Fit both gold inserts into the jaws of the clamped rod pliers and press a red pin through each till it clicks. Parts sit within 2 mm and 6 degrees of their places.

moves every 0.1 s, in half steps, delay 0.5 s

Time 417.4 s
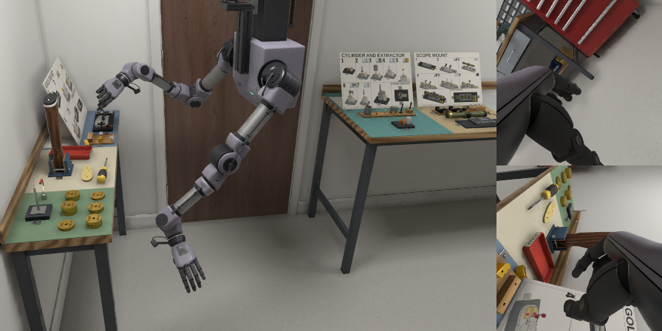C528 R347680700426564482512486402020t515522624i523570626m505544574r489540566l473538559e445686761 L460789552530594485468525591096t515512623i526395624m505394625r484394622l460398603e489687601

R500520500e500520500 L503520501e509530504
R500512500e500512500 L502512499e500512500
R499506498 L500506500e498506501
L500502500e497500499
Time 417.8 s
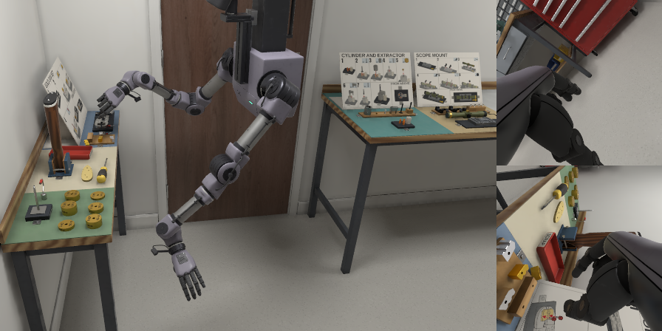C528 R348690700426564482512486402020t515522624i523570626m505544574r489540566l473538559e445696761 L460798552531594485467526591096t515512623i526395624m505394625r484394622l460398603e489697601

Le497500499
hold
hold
R497502495501510497500t501502500i500497500
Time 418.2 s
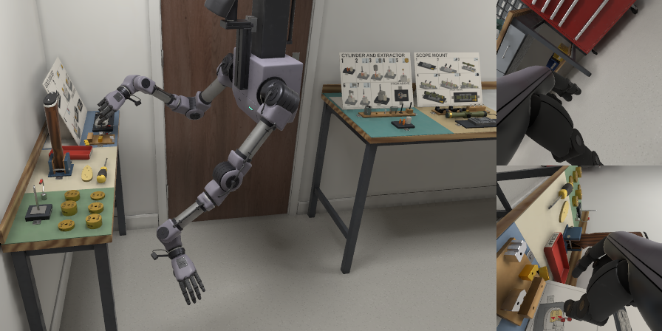C528 R348694700426564482512486402020t515522624i523570626m505544574r489540566l473538559e444700761 L460803552531594485467526591096t515512623i526395624m505394625r484394622l460398603e492705602

R493506490503522494500t500505500i499494500
R488508482506536490500
R482510475507546487500t500504500
R479512473507556483500i499495499
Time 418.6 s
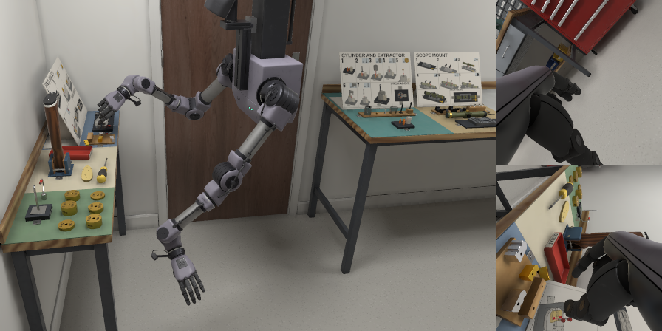C528 R347694700426564482512486402020t515522624i523570626m505544574r489540566l473538559e444701761 L460803552531594484467526591096t515512623i526395624m505394625r484394622l460398603e491705602

R478512471506560481500t501511497i499488496m500500498r500500498l500500498
R478512471504564478500t500501500i500501500m500499500r500499500l500500501
R476510472502564478500m500500501l500500501
R474510473500564479500m500500501r500500501l500500501
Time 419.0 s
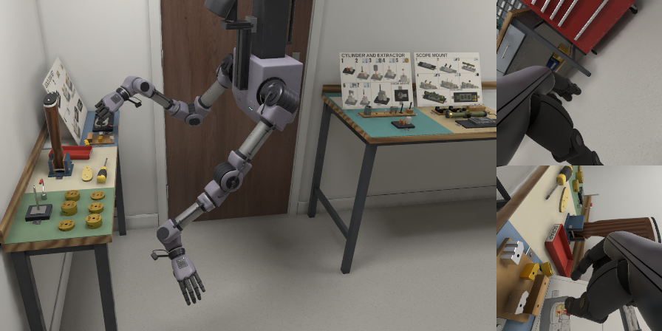C528 R346695698427568496494488401013t515527624i522565626m505544574r489540566l473538559e444705751 L460803552531594485467526591096t515512623i526395624m505394625r484394622l460398603e492705602

R474510473499564480500
R474512473495564482500
R475512475494562485500
R478510480492556486500
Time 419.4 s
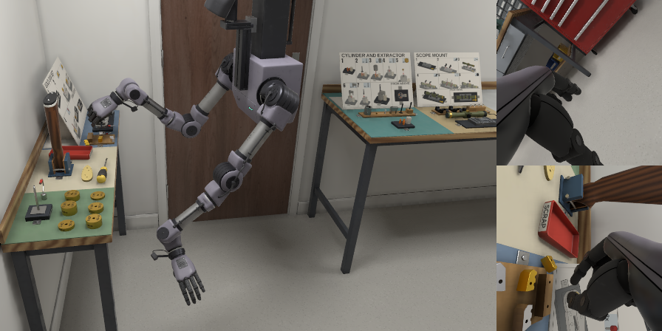C528 R342698693443578526453495412005t515532623i522560624m505543574r489540565l473537559e443706721 L460803552531594484467526591096t515512623i526395624m505394625r484394622l460398603e492705602

R481508485493546488500
R485506490496534493500
R489504492497522495500
R495502496497512499500
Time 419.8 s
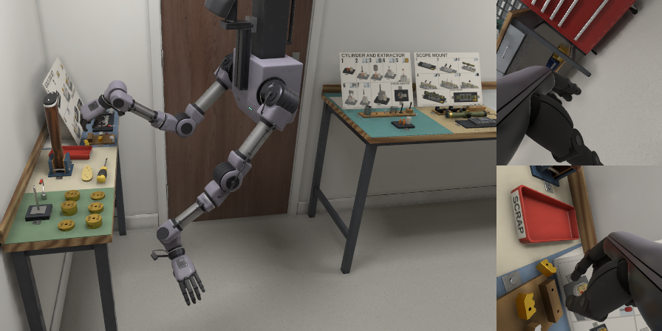C528 R337701689471586543419502441011t515529624i522564626m505544574r489540566l473537560e438698702 L460803552531594484467526591096t515512623i526395624m505394625r484394622l460398603e492705602

hold
hold
hold
R502516490496498502500
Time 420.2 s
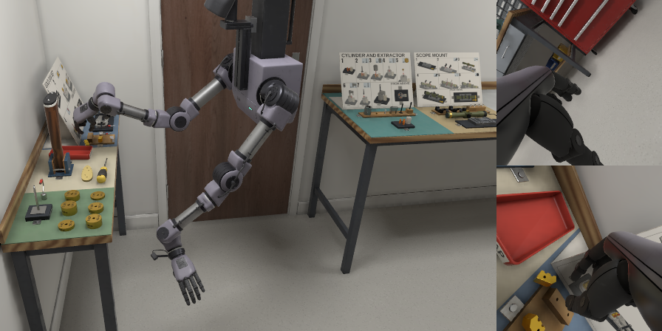C528 R334703686491589545406506468011t515529624i522564626m505544574r489540566l473537560e432688695 L459803552531594484467526591096t515512623i526395624m505394625r484394622l460398603e492705602

R503532480496498505500
R506546481496498505500
R504546486497498504500
R502538495
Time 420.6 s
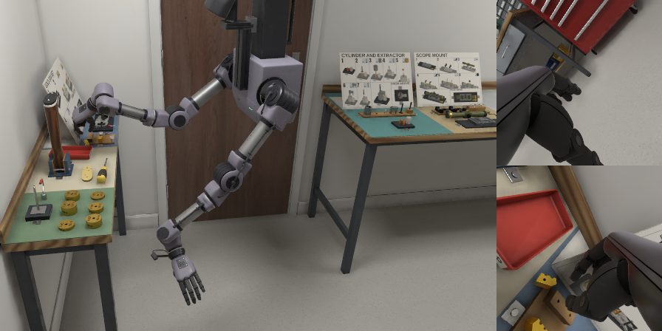C528 R334703686492589544405506471011t515529624i522564626m505544574r489540566l473537560e431686694 L460803552531594485467526591096t515512623i526395624m505394625r484394622l460398603e492705602

R499530498498500501500
hold
R500506500
hold
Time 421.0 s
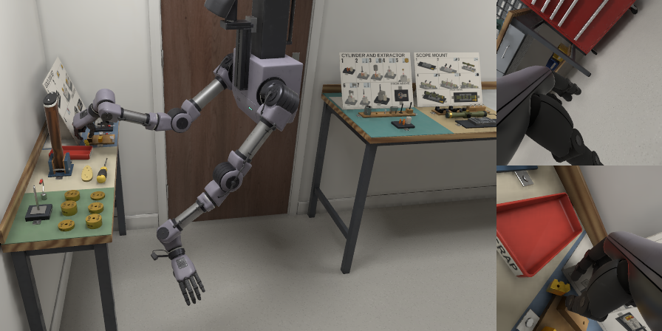C528 R335710682490590542405503470011t515529624i522564626m505544574r489540566l473537560e434689694 L460803552531594484467526591096t515512623i526395624m505394625r484394622l460398603e492705602

hold
Rt500502500i500498500
Rt500505500i499495500
hold
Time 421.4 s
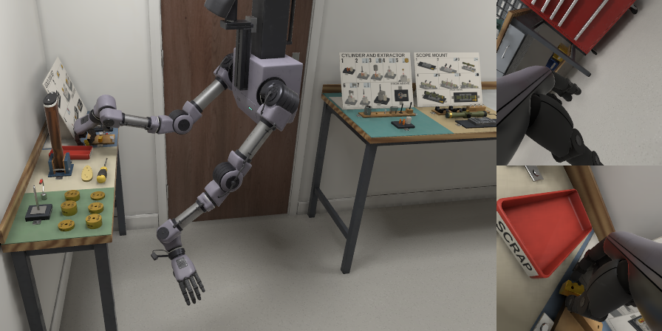C528 R335715682489590541405502470011t515529624i522564626m505544574r489540566l473537560e436691694 L460803552531594484467526591096t515512623i526395624m505394625r484394622l460398603e492705602

Rt500504500i499495500
Rt500504500i499494500
Rt501502500i500497499
Rt501506498i500493497m500500498r500500498l500500499
Rt501511496i499490495m500500497r500500497l500500497
Rm500500497
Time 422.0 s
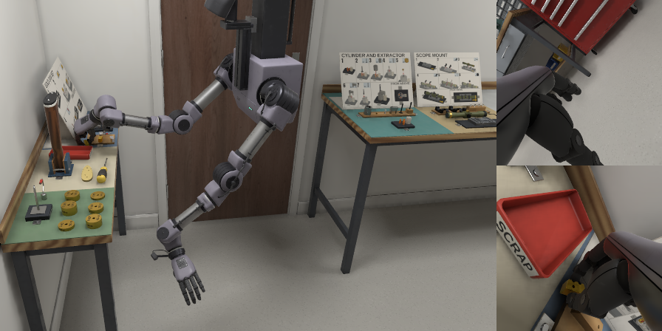C528 R335715682489590541405502469005t515533624i522560626m505544574r489540566l473537560e436691694 L460803552531594485467526591096t515512623i526395624m505394625r484394622l460398603e492705602

Rt502512496i499490496m500500497r500500497l500500497
Rt503511497m500500497r500500497l500500498
Rm500500497l500500498
Rm500500497r500500497l500500498
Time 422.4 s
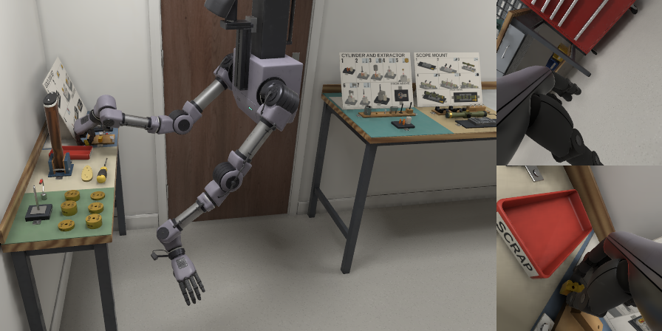C528 R335715682489590541405502469003t515533624i521558625m505544573r489540565l473538559e436691694 L460803552531594485467526591096t515512623i526395624m505394625r484394622l460398603e492705602

R500496500
R500480500m500500497r500501497l500501498
R501462502500498500500
R507450512495486498500m500500497r500501498l500501498
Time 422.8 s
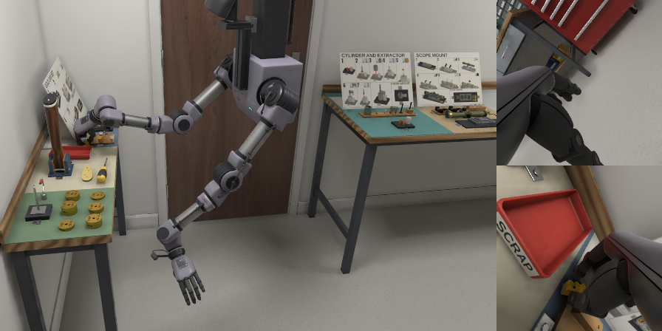C528 R335715682489590541405502469002t514534624i521558625m505544569r489540561l473538556e436691694 L460803552531594485467526591096t515512623i526395624m505394625r484394622l460398603e492705602

R517452527489472497500
R527470542484458495500
R534490552480448492500m500501499r500501499l500501499
R535500554478444489500
